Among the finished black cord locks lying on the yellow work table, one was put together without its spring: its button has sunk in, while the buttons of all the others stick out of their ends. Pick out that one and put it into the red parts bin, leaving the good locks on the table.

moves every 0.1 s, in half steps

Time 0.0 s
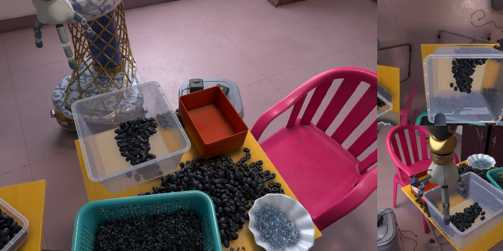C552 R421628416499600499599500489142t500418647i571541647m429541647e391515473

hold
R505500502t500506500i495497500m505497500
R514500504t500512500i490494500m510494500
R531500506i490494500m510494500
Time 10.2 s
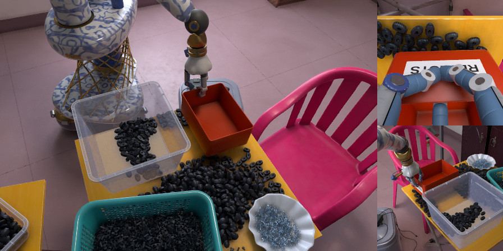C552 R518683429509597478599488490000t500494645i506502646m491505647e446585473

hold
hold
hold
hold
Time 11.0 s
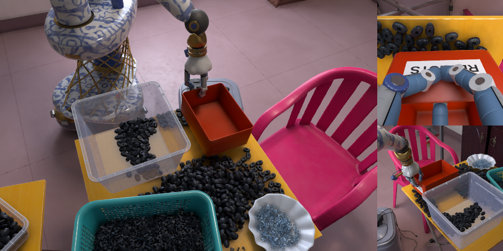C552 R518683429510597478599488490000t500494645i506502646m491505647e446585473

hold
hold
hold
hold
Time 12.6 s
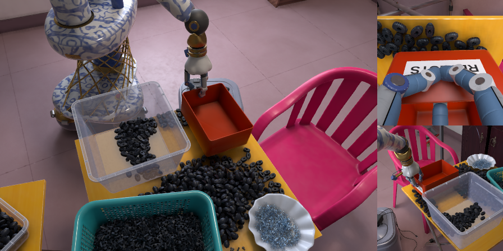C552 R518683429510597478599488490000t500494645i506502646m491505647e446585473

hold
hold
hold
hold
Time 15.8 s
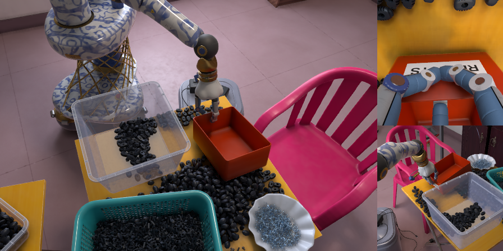C552 R528690407514594469598483491000t500494645i506502646m492505647e453609467

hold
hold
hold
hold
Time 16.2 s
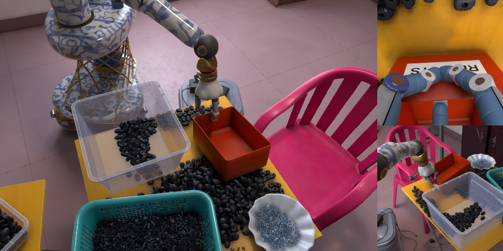C552 R528690407514594469598483491000t500494645i506502646m492505647e453609467

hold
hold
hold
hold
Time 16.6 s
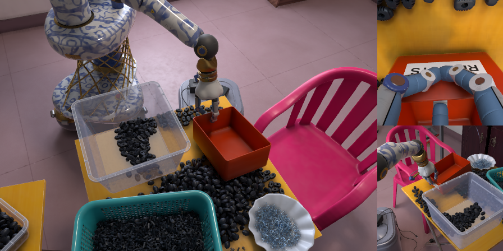C552 R528690407514594469598483491000t500494645i506502646m492505647e453609467

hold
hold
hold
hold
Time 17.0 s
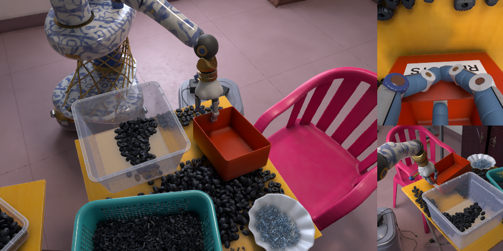C552 R528690407514594469598483491000t500494645i506502646m492505647e453609467

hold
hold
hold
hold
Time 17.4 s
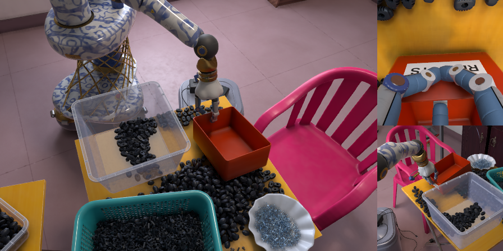C552 R528690407514594469598483491000t500494645i506502646m492505647e453609467

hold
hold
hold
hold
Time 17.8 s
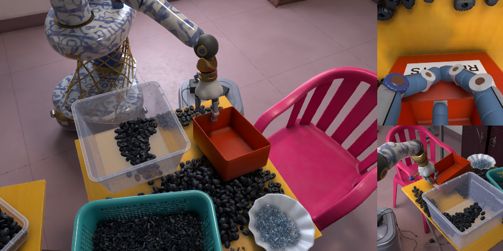C552 R528690407514594469598483491000t500494645i506502646m492505647e453609467

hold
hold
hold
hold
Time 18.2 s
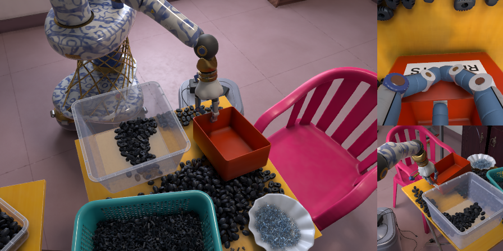C552 R528690407514594469598483491000t500494645i506502646m492505647e453609467

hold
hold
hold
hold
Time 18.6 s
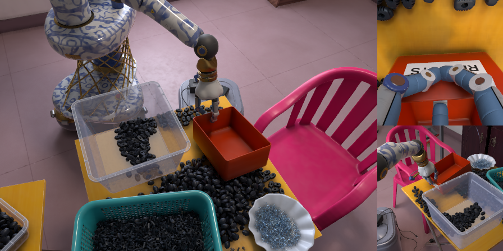C552 R528690407514594469598483491000t500494645i506502646m492505647e453609467

R500500500501500502500t500514491i481490486m521488485
Rt500501499i498499499m502499499
R500500500500500500500t500499500i501500500m499500500
Rt500499500i501501500m499501500
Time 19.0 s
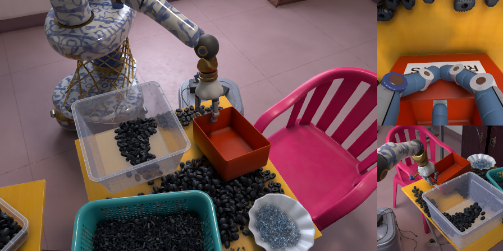C552 R528691407513594469598484491002t500492646i507503646m490506648e453610468

Rt500499499i501501499m499501499
Rt500498499i502501499m499501499
Rt500491500i507504500m494504499
Rt500487501i509506501m492505500
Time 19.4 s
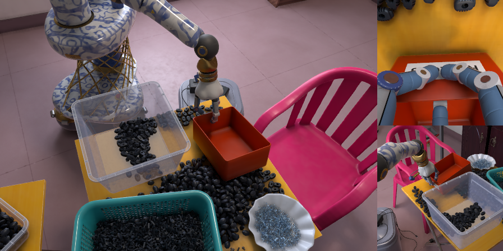C552 R528691407513594469598484491011t500487645i511505646m487508646e453609467

Rm494503500
Rt500496501m497501500
Ri502502500
hold
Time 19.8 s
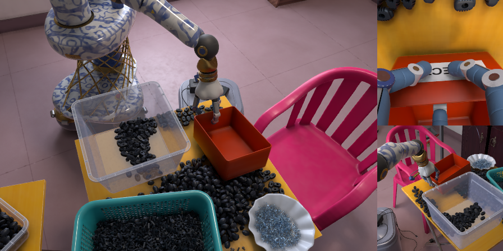C552 R528691407513594469598484491024t500480647i517509647m482510646e453609467

hold
hold
hold
hold
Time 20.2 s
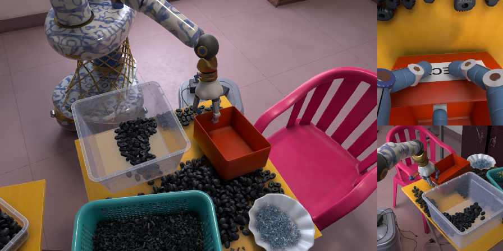C552 R528691407513594469598484491024t500480647i517510646m482510646e453609467

R500496500
R500488500
R500472500
R500452500
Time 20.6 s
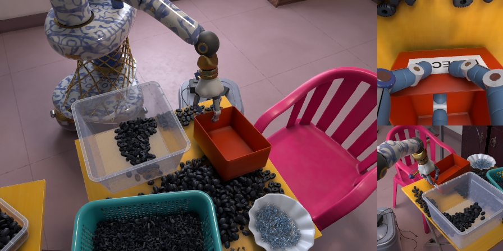C552 R528687407513594469598484491024t500480647i517510646m482510646e453608468

R494444506505500502500
R481446515515500506500
R466464526524500510500
R459482534530500513500
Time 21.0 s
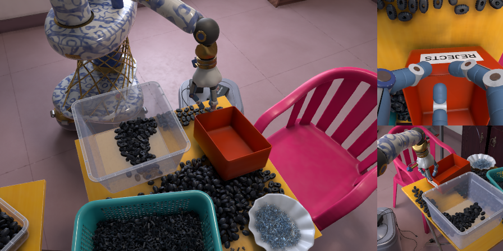C552 R523677411509598480599489490024t500480647i517510646m482510646e451603467

R459498534530500513500
R464504529527500512500
R472504524521500509500
R481502515515500506500
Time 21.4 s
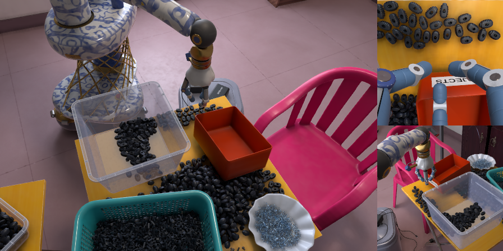C552 R516678417501600497599498488024t500480647i517510646m482510646e449605464

R487502509509500504500
hold
hold
hold
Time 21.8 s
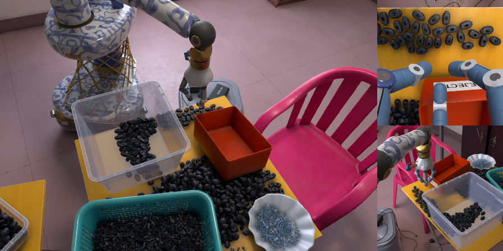C552 R515678418500600500599500488024t500480647i517510646m482510646e449605464

hold
hold
hold
hold
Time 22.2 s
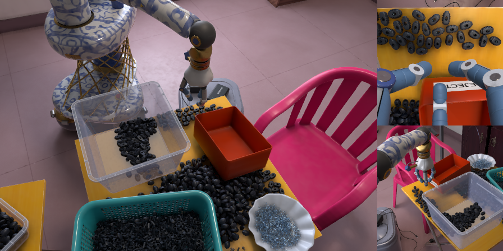C552 R515678418500600500599500488024t500480647i517510646m482510646e449606464

hold
hold
hold
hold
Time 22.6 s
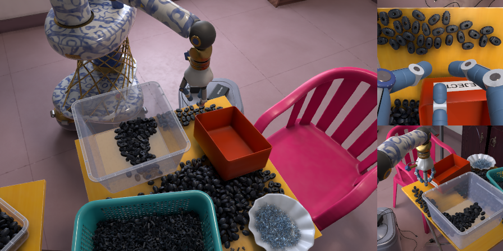C552 R515678418500600500599500488024t500480647i517510646m482510646e449606464

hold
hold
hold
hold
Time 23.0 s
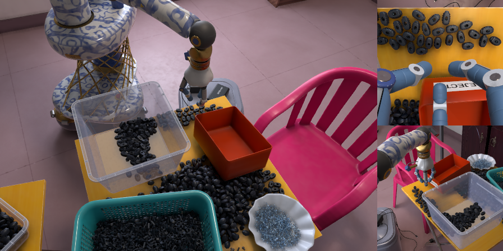C552 R515678418500600500599500488024t500480647i517510646m482510646e449606464

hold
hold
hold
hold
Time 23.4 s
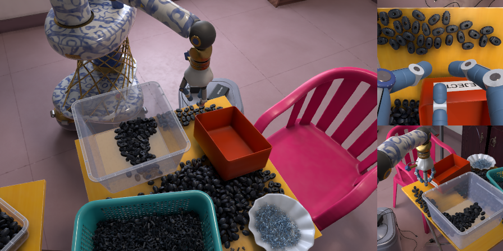C552 R515678418500600500599500488024t500480647i517510646m482510646e449606464

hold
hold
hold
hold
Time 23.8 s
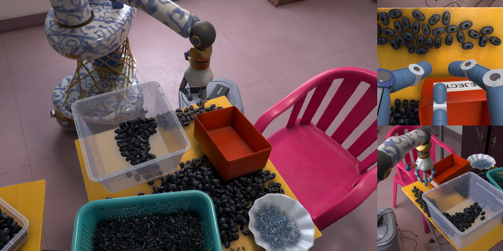C552 R515678418500600500599500488024t500480647i517510646m482510646e449606464

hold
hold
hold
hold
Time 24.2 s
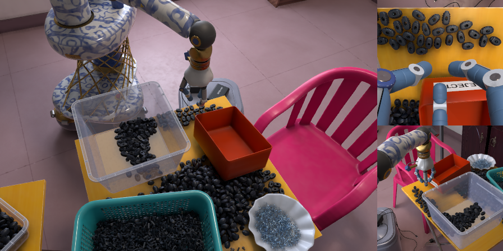C552 R515678418500600500599500488024t500480647i517510646m482510646e449606464

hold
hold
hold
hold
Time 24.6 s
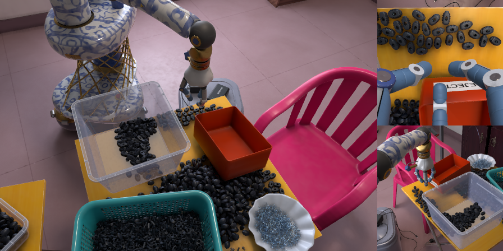C552 R515678418500600500599500488024t500480647i517510646m482510646e449606464

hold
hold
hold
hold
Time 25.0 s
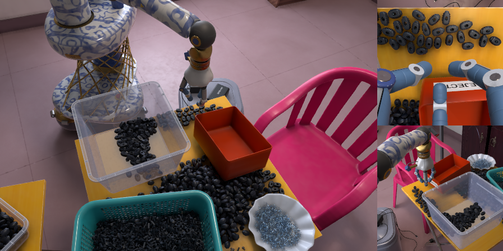C552 R515678418500600500599500488024t500480647i517510646m482510646e449606464

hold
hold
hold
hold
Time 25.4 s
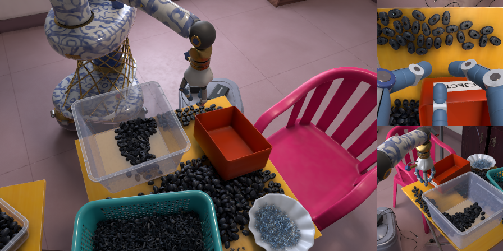C552 R515678418500600500599500488024t500480647i517510646m482510646e449606464

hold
R501500502500502500500
R501504502500506500500
R502508504500514500500
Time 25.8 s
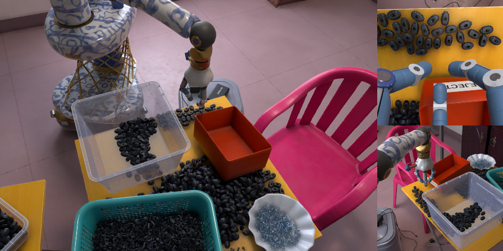C552 R515679418500600500599500485024t500480647i517510646m482510646e449606464

R504512503500522500500
R505514504500528500500
R506516503499534498500
R506518506499536498500
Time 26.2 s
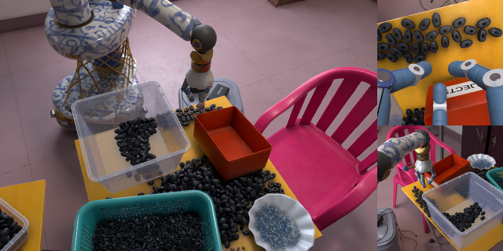C552 R516682419500600499593499464024t500480647i517510646m482510646e450607465

R506518506499536498500
R507518505499536498500
R507518505502536499500
R507518505502536499500
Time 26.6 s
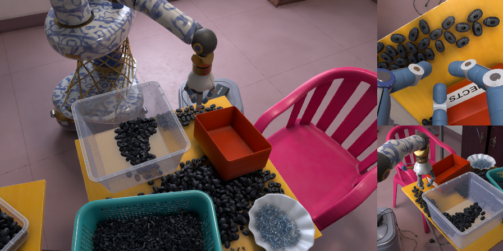C552 R518686420501600500581499441024t500480647i517510646m482510646e451608465

R506520506499536498500
R506518506499534498500
R506518506500534500500
R505520504500532500500
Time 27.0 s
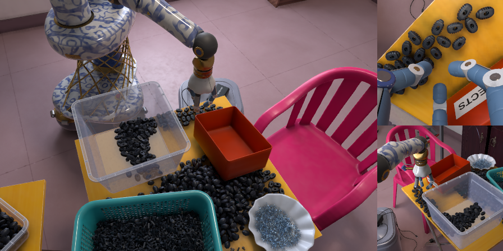C552 R519690421501600499564498423024t500480647i517510646m482510646e452610466

R505520504499526498500
R502528504499516498500
R503536501500508500500
R500534500
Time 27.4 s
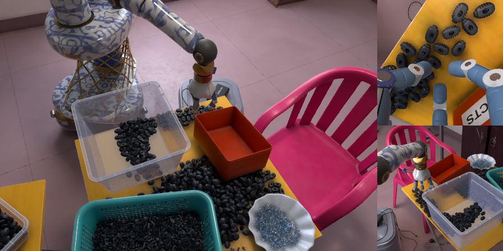C552 R520697422502600499555498417024t500480647i517510646m482510646e453613467

R500524500
R497514499
R500506500
hold
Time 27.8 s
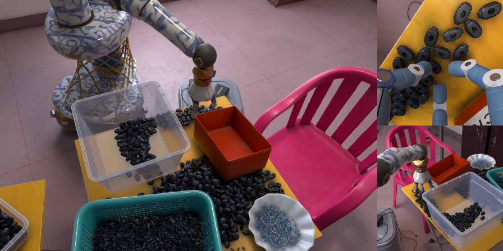C552 R520699422502600499555498417024t500480647i517510646m482510646e454615466

hold
hold
hold
hold
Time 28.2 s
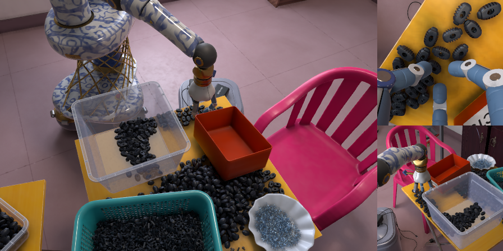C552 R520699422502600499555498417024t500480647i517510646m482510646e454615466

R500504500
R498508501
R499512503
R500510500
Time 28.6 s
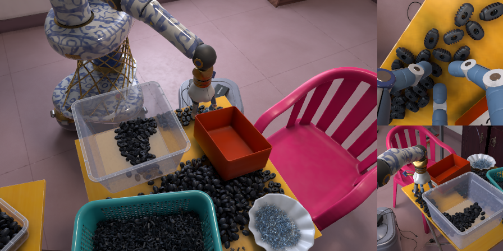C552 R520701422502600499555498417024t500480647i517510646m482510646e454615466

R501506497
R502502492
R503500489
R505500488
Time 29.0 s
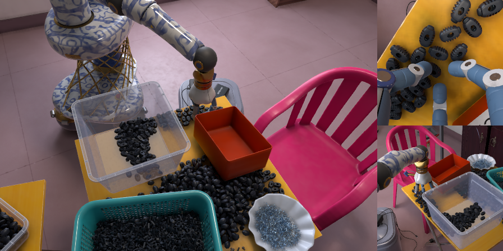C552 R520702420502600499555498417024t500480647i517510646m482510646e454619466

R505500488
R504500491
R500502496
R496502500
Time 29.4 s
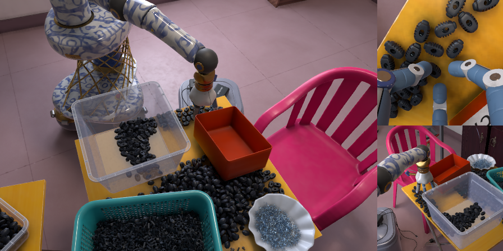C552 R521702419502600499555498417024t500480647i517510646m482510646e455624467

R492504502
R492506502
R496508500
R497506499
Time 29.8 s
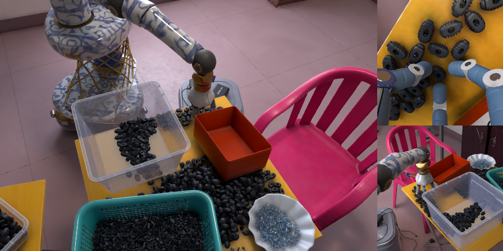C552 R519703419502600499555498417024t500480647i517510646m482510646e454621466

R500504500
hold
hold
hold
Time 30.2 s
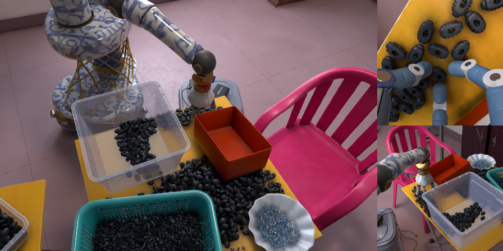C552 R519704419502600499555498417024t500480647i517510646m482510646e454621466

hold
hold
Rt500503500i497499500m503499500
R498500501t500505500i496498500m504498500
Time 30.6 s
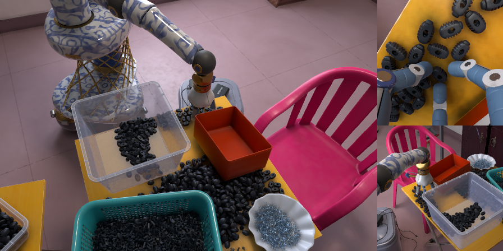C552 R519704419502600499555498417022t500482647i516510647m483510647e454621466

Rt500505500m504498500
R500500500t500505500i496497500m504498500
Rt500505500i496497500m504498500
Rt500501499i499499499m501499499
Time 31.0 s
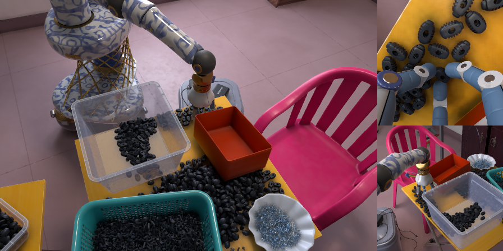C552 R519704419502600499555498417014t500486647i514508647m486508647e454621466

Rt500504498i495497497m505497497
R500500500t500507496i491495494m509494494
R500490500t500509496i489494494m511494494
R500480500
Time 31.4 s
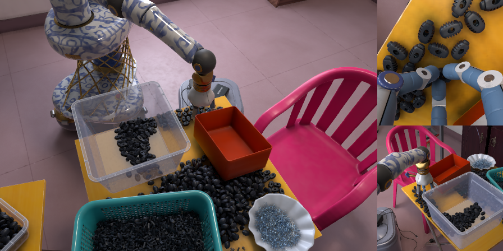C552 R519702419502600499555498417007t500491645i512506645m488505645e454621466

R500466500
R500456500t500503498
R500460500
R499470498
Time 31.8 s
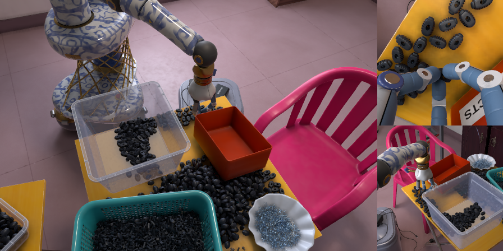C552 R519695419502600498555498417007t500491644i512506645m488505645e454616466

R500484500
hold
hold
hold
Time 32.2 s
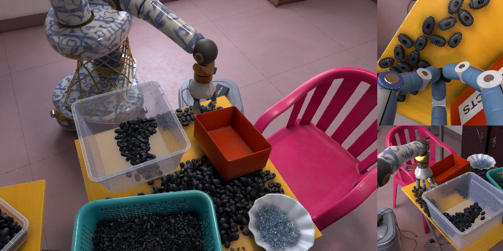C552 R519694419502600499555498417007t500491644i512506645m488505645e454615466

hold
hold
hold
hold
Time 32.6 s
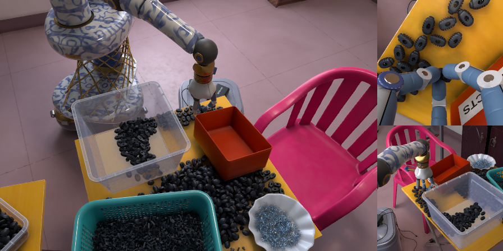C552 R519694419502600499555498417007t500491644i512506645m488505645e454615466

hold
hold
hold
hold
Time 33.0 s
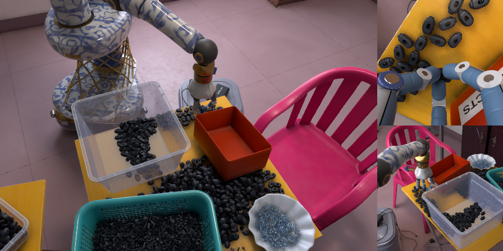C552 R519694419502600499555498417007t500491644i512506645m488505645e454615466

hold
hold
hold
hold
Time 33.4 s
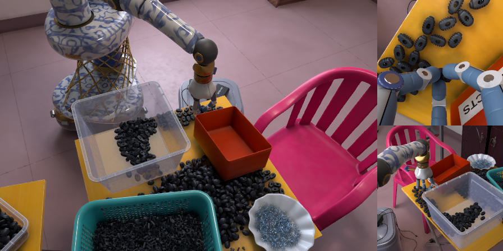C552 R519694419502600499555498417007t500491644i512506645m488505645e454615466

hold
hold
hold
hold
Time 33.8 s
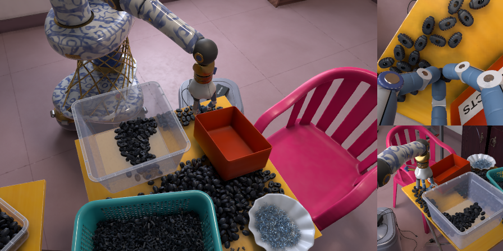C552 R519694419502600499555498417007t500491644i512506645m488505645e454615466

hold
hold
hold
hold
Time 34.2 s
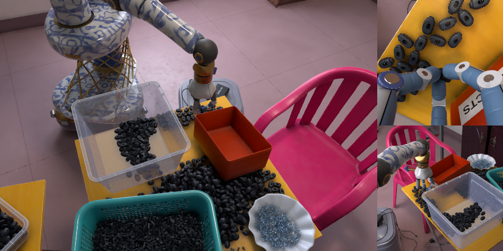C552 R519694419502600499555498417007t500491644i512506645m488505645e454615466

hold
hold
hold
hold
